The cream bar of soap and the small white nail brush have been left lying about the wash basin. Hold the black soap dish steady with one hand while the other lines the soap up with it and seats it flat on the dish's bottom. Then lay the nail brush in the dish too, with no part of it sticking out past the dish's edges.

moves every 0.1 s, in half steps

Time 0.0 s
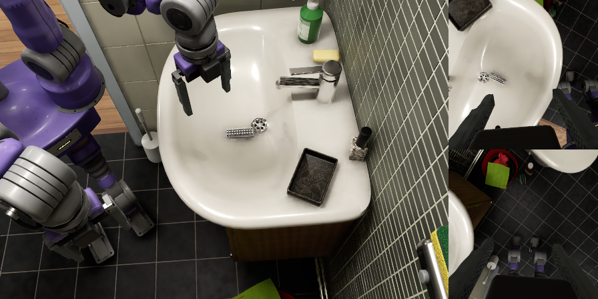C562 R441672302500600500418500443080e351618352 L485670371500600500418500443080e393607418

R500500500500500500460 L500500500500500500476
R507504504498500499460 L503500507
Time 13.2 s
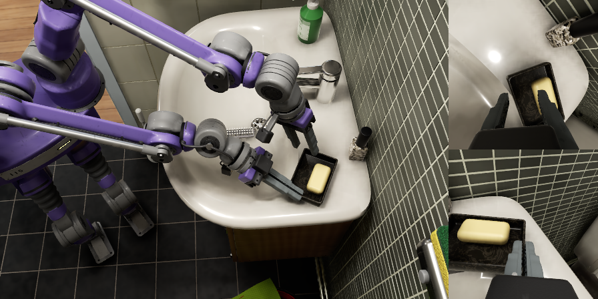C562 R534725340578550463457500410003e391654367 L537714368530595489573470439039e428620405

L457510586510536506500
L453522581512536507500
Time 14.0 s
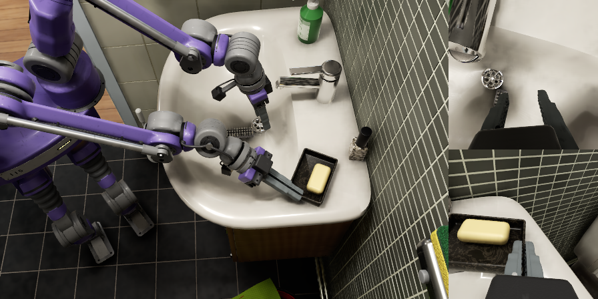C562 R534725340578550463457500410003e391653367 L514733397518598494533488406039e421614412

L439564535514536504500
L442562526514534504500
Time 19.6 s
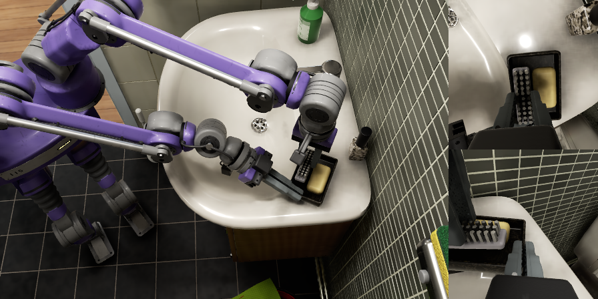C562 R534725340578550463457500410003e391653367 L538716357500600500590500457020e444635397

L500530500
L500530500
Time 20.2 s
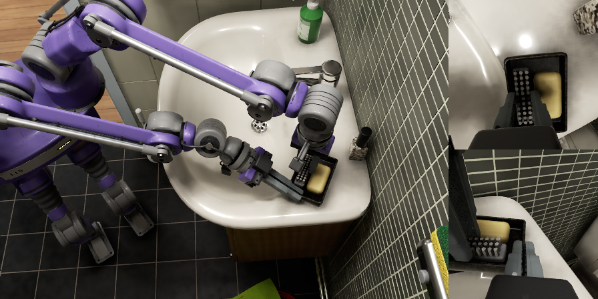C562 R534725340578550463457500410003e391654367 L538723357500600500590500457020e445636397

L500504500500500500500
hold
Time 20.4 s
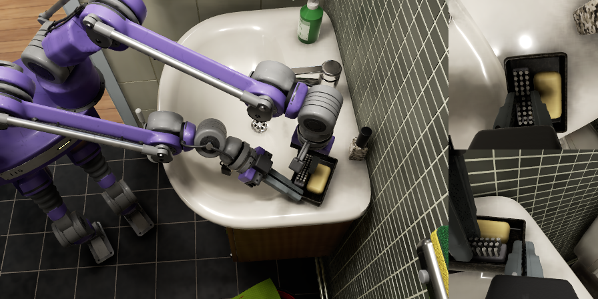C562 R534725340578550463457500410003e391654367 L538723357500600500590500457020e445636397

hold
R500500500500500500510 L500504500499500502510
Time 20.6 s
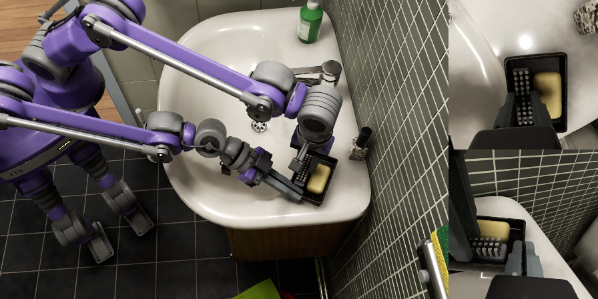C562 R534725340578550463457500410003e391654367 L538723357500600500590500457020e445636397

R500500500500500500509 L500504500499500502509
hold
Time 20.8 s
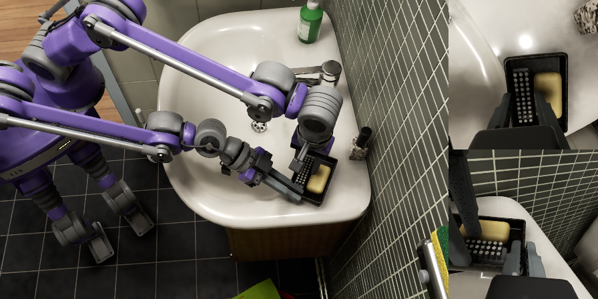C562 R534725340578550463457500410013e391653367 L538724357500600500590500457030e445637397

hold
R500498500 L500496500
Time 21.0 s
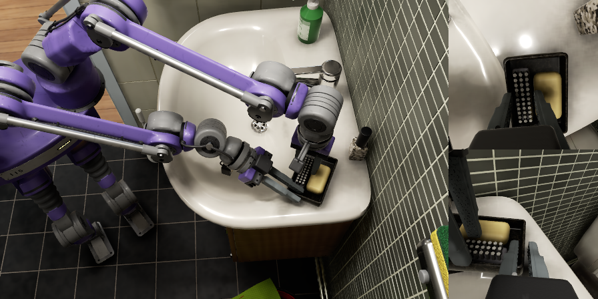C562 R534725340578550463457500410012e391653367 L538724357500600500590500457029e445637397

R500494500 L500490500
R497484501 L497478501
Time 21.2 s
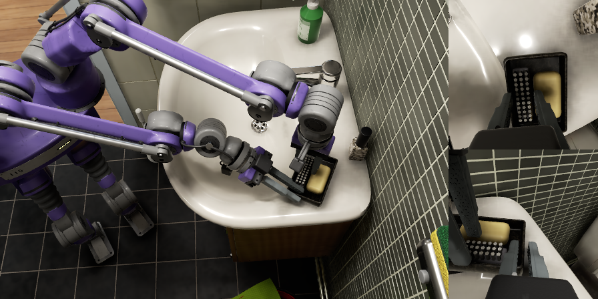C562 R534725340578550463457500410012e391653367 L538723357500600500590500457029e445636397

R492474502 L495464501
R476468504500500500516 L487452506501500498521
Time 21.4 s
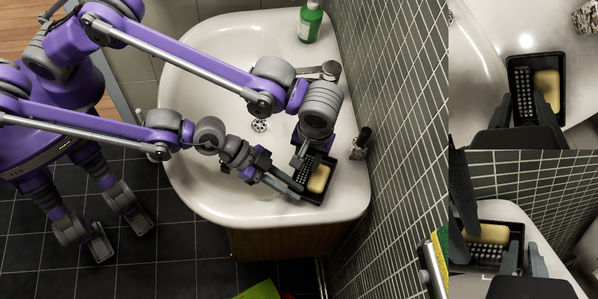C562 R533723340578550463457500410012e390651367 L538720357500600500590500457029e444635397

R458466507 L476446513
R445466509 L464442518500500500500
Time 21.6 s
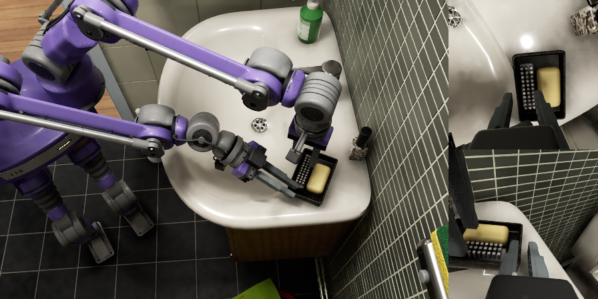C562 R530720341578550463457500410012e386646367 L536715358500600500590500457029e441631398

R437468511 L457442521
R444474511 L463452519
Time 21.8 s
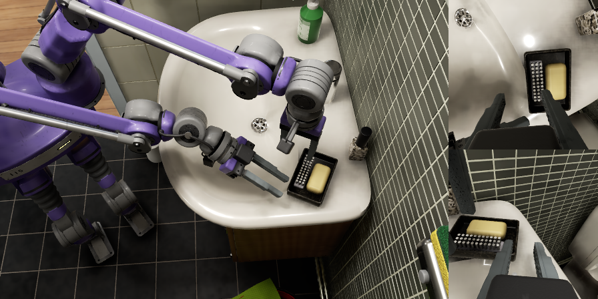C562 R522715342578550463457500410028e382639367 L531707361500600500590500457050e436627400

R460482508 L473468514
R479492504 L486484508
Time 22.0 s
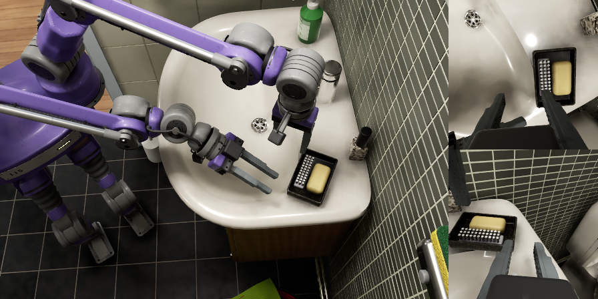C562 R518713343578550463457500410028e378635367 L528704362500600500590500457050e433624402

L496494502
R500500500
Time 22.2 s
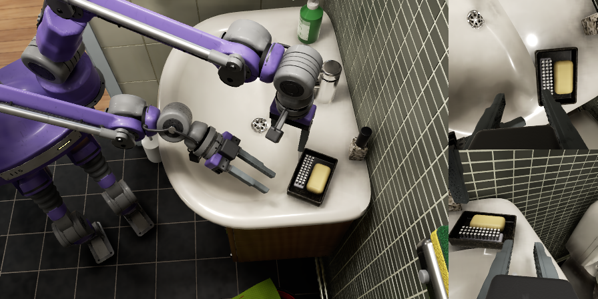C562 R516713343578550463457500410028e377634367 L527702363500600500590500457050e432623402

hold
hold
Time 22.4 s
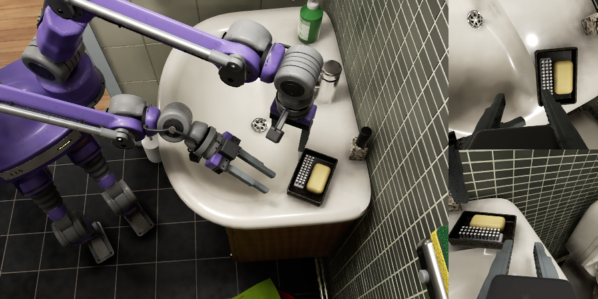C562 R516713343578550463457500410028e377634367 L527702363500600500590500457050e432623402

hold
hold
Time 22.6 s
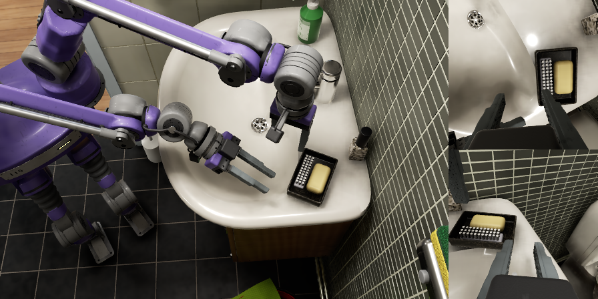C562 R516713343578550463457500410028e377634367 L527702363500600500590500457050e432623402

hold
hold
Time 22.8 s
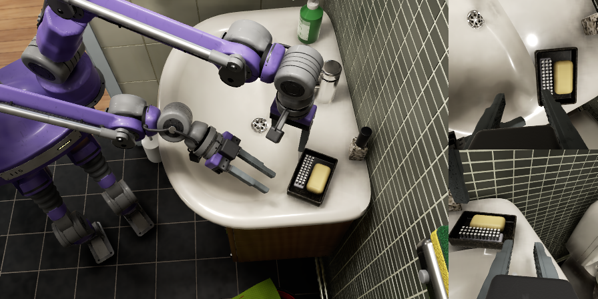C562 R516713343578550463457500410028e377634367 L527702363500600500590500457050e432623402

hold
hold
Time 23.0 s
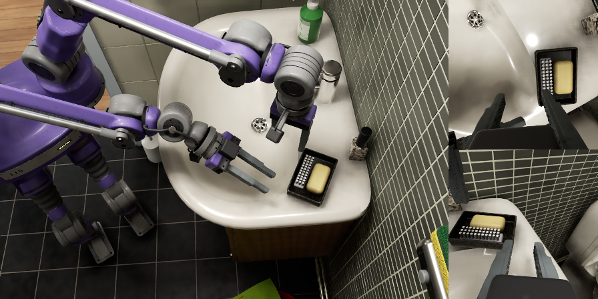C562 R516713343578550463457500410028e377634367 L527702363500600500590500457050e432623402

done
